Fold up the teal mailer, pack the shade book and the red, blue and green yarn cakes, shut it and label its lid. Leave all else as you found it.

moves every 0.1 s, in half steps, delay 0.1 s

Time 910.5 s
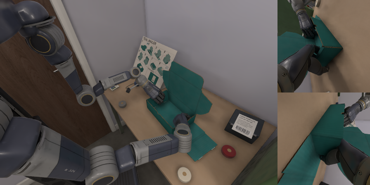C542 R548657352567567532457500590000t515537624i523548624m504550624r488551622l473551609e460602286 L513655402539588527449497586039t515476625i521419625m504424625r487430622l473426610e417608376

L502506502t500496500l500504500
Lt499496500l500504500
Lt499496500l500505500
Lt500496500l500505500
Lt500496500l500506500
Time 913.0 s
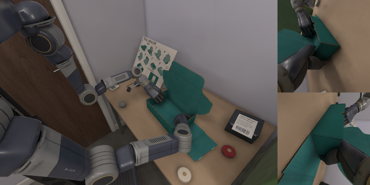C542 R548657352567567532457500590000t515537624i523548624m504550624r488551622l473551609e460602286 L512656404536590525449496586005t515451622i521432624m504432624r487431621l472430609e419608377

L505500490500502498500t503480491
L505504490505502490500t503482492i500505499m500505499
L503510490510502483500t503484493i500504500m500504499
L503512490512502479500t503485493
L503516490512502479500i500503499
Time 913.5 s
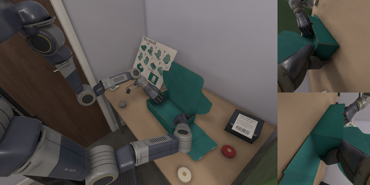C542 R548657352567567532457500590000t515537624i523548624m504550624r488551622l473551609e460602286 L512657404542586528449496586005t515452623i521432624m504432625r487432621l472431609e415608376

L503524492514502479500t502486493m501503499l500499500
L503528494514502481500t501483492r500501500
L500532496509504487500t500483492m500501500
L498532496
Ll500501500
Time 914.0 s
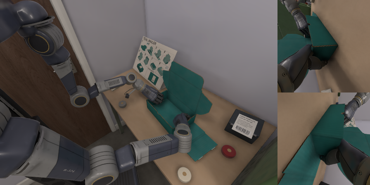C542 R548657352567566532457500590000t515537624i523548624m504550624r488551622l473551609e460601286 L513657404553577536447496585006t518454623i521434624m504433624r487433621l472430609e408608375

hold
L500534496
L500540496
L498546496
L498548496
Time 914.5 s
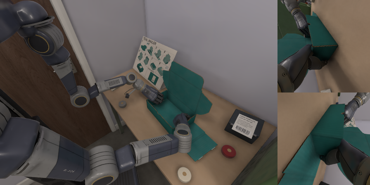C542 R548657352567566532457500590000t515537624i523548624m504550624r488551622l473551609e460601286 L513657404552578536447496585006t518454623i521434624m504433624r487433621l473431609e409608375

Ll500499500
hold
hold
L498536496
L498524496l500501500
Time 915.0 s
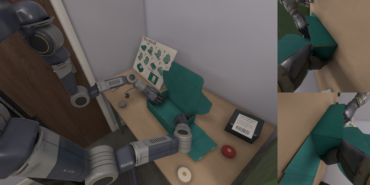C542 R548657352567566532457500590000t515537624i523548624m504551624r488551622l473551609e460601286 L513657404552577537448494585006t518454623i521433624m504433624r487433621l473430609e409608375

L498510496t500484493
L500500496
R496524496498500504500 L501500494
R496524496495500508500 Lt499483493m500503499l500501500
R496524496497500508500
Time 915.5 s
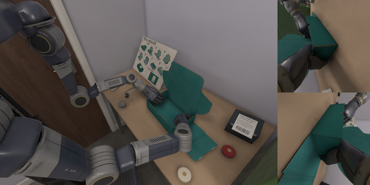C542 R548657352566568531457501590000t515537624i523548624m504550624r488551622l473551609e460602286 L513656404552577537448495585006t519453623i521433624m504432625r487433621l473431609e408609375

Li499503500
Lt498483492
hold
Lt497485493i500502499m500502499
L501502494t497488495i501500500m500501500
L500500496t496491496i500499500
Lt496492497i500498501m501500500r500500501
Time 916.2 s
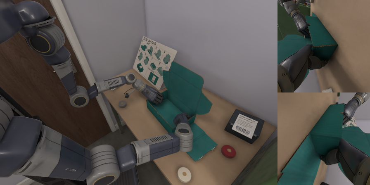C542 R548657352566569531456500590000t515537624i523548624m504550624r488551622l473551609e461601286 L513656404553576537448495585006t518454624i521432624m504432625r487433621l473432609e407609375

L500500496t496493497l500499500
Lt496494497i500498500
Lt497494498m499500500r500501500
Lt498495498i500498500
R496522498495500508500 L502502496497502506500t500495498
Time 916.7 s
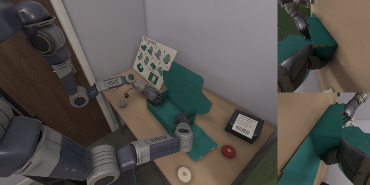C542 R548657352566569531456500590000t515537624i523548624m504550624r488551622l473551609e461601286 L513656404555575537449495586009t516455624i521430625m504432625r487433622l473431609e407609375

R496520496495500512500 L505500494492502515500
L506500497490500519500
R494520495 L506498497492498521500
L504498496495498514500
R494520495497500506500 L502500496
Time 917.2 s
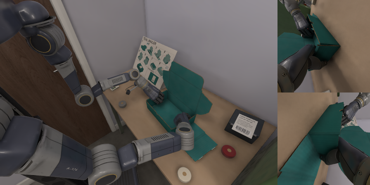C542 R548657352564571530456501590000t515537624i523548624m504550624r488551622l473551609e462601286 L513656403542585532449493586011t515456624i521429625m504431625r487433622l473431609e414608376

hold
hold
L500502498505502490500t501492498i500501500
L500504498508502481500t501485494i500504499m501503499
L498504498508502477500t502478490i500508498m501505498r500502499l500501500
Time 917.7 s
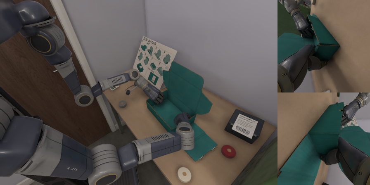C542 R548657352563571530456501590000t515537624i523548624m504550624r488551622l473551609e462601286 L513656403547581534449494586009t515455624i521430625m504431625r487432622l473431609e411608375

L500504498508502477500
L501510494505502486500r500503499
L500520496
L500528496502502496500i499503500
L498534496t501480491i499504500r500501500
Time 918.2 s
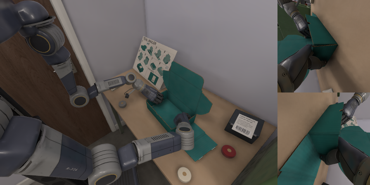C542 R548657352564571530456501590000t515537624i523548624m504550624r488551622l473551609e462601286 L513656404554576537448496585005t516453623i521433624m504433624r487434621l473431609e407608375

L500534496
L500534496
hold
Li500503499
hold
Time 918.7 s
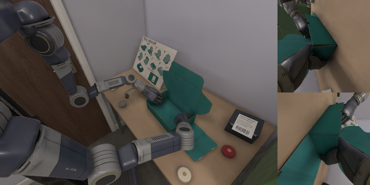C542 R548657352563571530456501590000t515537624i523548624m504550624r488551622l473551609e462600286 L513657404553576537448496585005t515453623i520434624m504433624r487433622l473432609e408608375

hold
hold
hold
hold
hold
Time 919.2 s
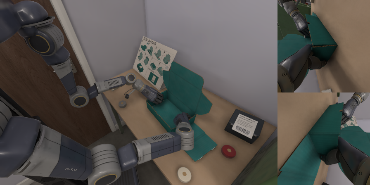C542 R548657352563571530456501590000t515537624i523548624m504550624r488551622l473551609e462600286 L513657404553576537447496585005t514453623i520434624m504433624r487433622l473432609e408609375

R498514500500500500500t501515495i498494498m500498499r500498499 L500526496t504475488i500506499m500504499
R500510500502498496500t499500500i500499500m500499500r500499500l500500501 L500520496t504474487i500507498
R502502500504496496500t500499500i500502500m500501500r500502500l500502500 L500514496
R504492502504496496500t500498500i501505501m500503500r500503500l500503500 L500508496
R500470500500498504500t500498499i501506501m500505500r500504500l501503499
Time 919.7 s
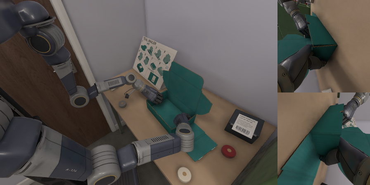C542 R548657352565569533455500589001t515534625i523549624m504551624r488552622l473552610e461601286 L513656404553576537448495585005t515453623i521434624m504433624r487433622l473432609e407609375

R495448493492500515500t500493499i501511500m500510500r501507499l500511500 L500508496m500505498
R491442491487500527500t500489500i500513501m500512501r500511500l499514500 Lr501504499
R489444493485500531500t500492500i499513500m500512501r500509500l500510500 Lr501505498
R491446493483500532500t500498500i498508500r499509501l500507500 Lr501506498
R491446493482500534500t500501500i498504500l499505500
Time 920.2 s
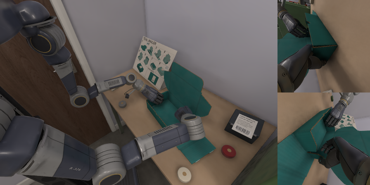C542 R546644350550583526454500589027t515524624i523566625m504566625r488564622l474566609e465599285 L513656403554576536449495586005t515452623i521433624m504432624r488432622l473431609e407609375

R491446493484502535500
R489452493485500531500
R492470495490500519500i499500500 Li500509498r500505499
hold
hold
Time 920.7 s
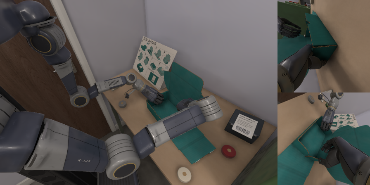C542 R543633348527595514455500589028t515525624i521568625m504568625r487568622l472571609e476592288 L513656403554576536449496586005t515452623i521433624m504432624r487432622l473431609e407609375

hold
hold
hold
R496500500
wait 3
Rt500499501i500502501
Rt499491502i499511502m500493496r500496497l500499499
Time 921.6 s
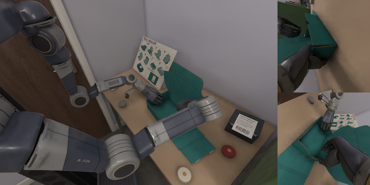C542 R543633348528595514454500589028t515525624i521568625m504568625r487568622l472571609e475592288 L513656403555576536449496586005t515452623i521433624m504432624r487432622l473431609e407609375

Rt499478502i497524502m501479478r501481485l503486495
Rt500472500i495530499m502477462r502471464l506472480
Rt501473497i496525496m502487461r502479454l506472463
Rt501482496i497513496m501496473r501492463l502483461
Rm500500488r500500484l501496473
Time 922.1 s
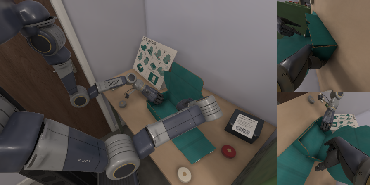C542 R543633348528595514454500589065t515494625i516602625m506544583r489539578l478539580e476592288 L513656403555576536449496586005t515452623i521433624m504432624r487432622l473431609e407609375

Rm500499495r501500497l501500490
Rt500499500r501500498
Rm500500499l501500498
Rr500500498
Rr500500498
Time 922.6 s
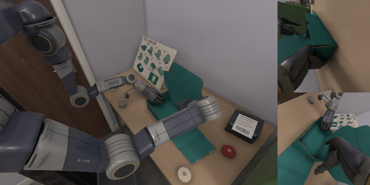C542 R543633348528595514454500589072t515488623i515606624m506544574r491539567l479538561e476592288 L513656403555576536449496586005t515452623i521433624m504432624r487432622l473431609e407609375

hold
Rr500501499l500501499
hold
hold
hold
hold
Lt504477488i499509497m500507498
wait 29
Lt503477489
hold
hold
hold
hold
hold
hold
hold
hold
hold
hold
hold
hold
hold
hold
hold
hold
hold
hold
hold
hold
R498496498503512506500t500505502i500489502 L493506509504508496500
R496492496507526513500t500512502i500483499 L488504521504516496500
R495492493508530515500t500511501i500485497 L480504534502514496500t503478489m501508497
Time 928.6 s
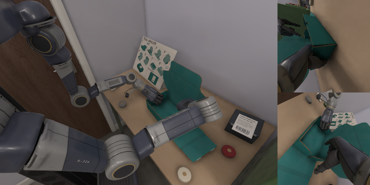C542 R543633348525596514460497592066t515491624i515599625m506544574r491540566l479539560e475592288 L513656404556576534453495588004t516451623i521432624m504432625r487433622l473432609e407609375

R495492491508530515500t500511499i500488488 L475504542503508494500t501478489i500513497m501508497r500502499l500501500
R497490492506530515500t500509494i501488484 L473504547502506496500
R497492494506530515500t500511488i501493489 L475504546502506498500
R497494494509530513500t500511484i500497494 L485504529t499479490m500506498
R497494492509530513500t500507491i500501499
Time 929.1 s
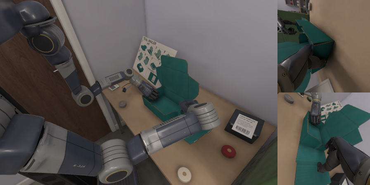C542 R542631346516598515490486598035t516510616i516578609m506544574r491540566l479539560e470596287 L507656414559575530459495591004t517450623i520430624m505433624r488436620l473432609e412608376

R497494490506532515500t500504501i501494498m500500499r499500499l500500499
R497498488506530515500t500499500i500499499m501500500r499500500l499500500
R499500486508530515500t500502498i500498499m500500499l500500499 Lt498479489
R502504480509530513500t500509494i500495498m500500497r500500498l500500498
R511518455514524503500t500500499i500501500m499500500r501500500l501500500
